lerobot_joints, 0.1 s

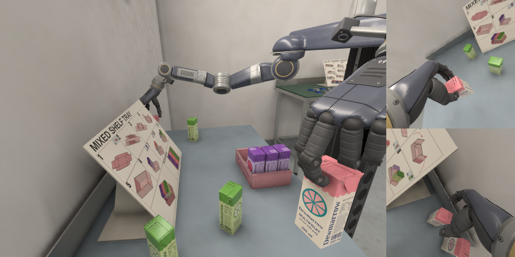R joints 53 78 -54 44 73 -72 -29, 636 -479 1032, 0 0 -100, 98 21 0, 82, tips 14 -2 125, 23 95 125, 6 95 125, -10 40 66, -21 39 60. L joints 52 78 -48 98 63 -99 22, 521 268 1144, 0 0 -100, -99 13 0, 34, tips 15 -19 125, 24 -68 126, 6 -68 125, -10 -43 56, -22 -42 51. Torso joints 602. Base. Camera 754 389 1293, -34 -87 -37, -92 39 -7
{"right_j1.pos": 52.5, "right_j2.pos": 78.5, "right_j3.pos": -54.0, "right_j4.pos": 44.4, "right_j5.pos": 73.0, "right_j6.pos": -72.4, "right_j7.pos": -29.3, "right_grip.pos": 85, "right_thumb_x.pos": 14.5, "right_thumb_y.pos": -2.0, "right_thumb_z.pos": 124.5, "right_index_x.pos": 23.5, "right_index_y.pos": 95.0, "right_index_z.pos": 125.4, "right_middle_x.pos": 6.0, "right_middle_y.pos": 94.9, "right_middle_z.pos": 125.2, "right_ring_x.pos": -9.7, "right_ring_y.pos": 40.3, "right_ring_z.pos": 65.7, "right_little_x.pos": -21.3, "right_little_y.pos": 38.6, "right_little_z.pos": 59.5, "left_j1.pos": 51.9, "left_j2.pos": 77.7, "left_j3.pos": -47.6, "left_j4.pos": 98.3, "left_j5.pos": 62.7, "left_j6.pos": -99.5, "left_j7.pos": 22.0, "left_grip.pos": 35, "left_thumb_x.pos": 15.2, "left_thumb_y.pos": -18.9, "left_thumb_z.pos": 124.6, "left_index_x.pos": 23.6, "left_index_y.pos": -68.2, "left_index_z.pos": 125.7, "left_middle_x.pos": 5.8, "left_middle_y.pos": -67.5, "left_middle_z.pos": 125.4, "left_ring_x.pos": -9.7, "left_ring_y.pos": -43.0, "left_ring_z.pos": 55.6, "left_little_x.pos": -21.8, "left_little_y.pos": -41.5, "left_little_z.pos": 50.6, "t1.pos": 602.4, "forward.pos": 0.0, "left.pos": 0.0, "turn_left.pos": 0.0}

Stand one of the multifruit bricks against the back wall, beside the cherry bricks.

{"right_j1.pos": 51.7, "right_j2.pos": 78.6, "right_j3.pos": -53.7, "right_j4.pos": 42.2, "right_j5.pos": 73.0, "right_j6.pos": -71.3, "right_j7.pos": -30.9, "right_grip.pos": 85, "right_thumb_x.pos": 14.6, "right_thumb_y.pos": -1.9, "right_thumb_z.pos": 124.6, "right_index_x.pos": 23.5, "right_index_y.pos": 95.2, "right_index_z.pos": 125.3, "right_middle_x.pos": 6.0, "right_middle_y.pos": 95.1, "right_middle_z.pos": 125.2, "right_ring_x.pos": -9.7, "right_ring_y.pos": 40.3, "right_ring_z.pos": 65.8, "right_little_x.pos": -20.8, "right_little_y.pos": 38.6, "right_little_z.pos": 59.0, "left_j1.pos": 51.8, "left_j2.pos": 77.8, "left_j3.pos": -47.6, "left_j4.pos": 98.2, "left_j5.pos": 62.8, "left_j6.pos": -99.6, "left_j7.pos": 22.0, "left_grip.pos": 20, "left_thumb_x.pos": 15.8, "left_thumb_y.pos": -31.3, "left_thumb_z.pos": 122.5, "left_index_x.pos": 22.9, "left_index_y.pos": -62.6, "left_index_z.pos": 124.5, "left_middle_x.pos": 5.6, "left_middle_y.pos": -59.9, "left_middle_z.pos": 122.7, "left_ring_x.pos": -9.8, "left_ring_y.pos": -42.4, "left_ring_z.pos": 55.8, "left_little_x.pos": -21.5, "left_little_y.pos": -41.5, "left_little_z.pos": 50.6, "t1.pos": 602.5, "forward.pos": 0.0, "left.pos": 0.1, "turn_left.pos": 0.0}
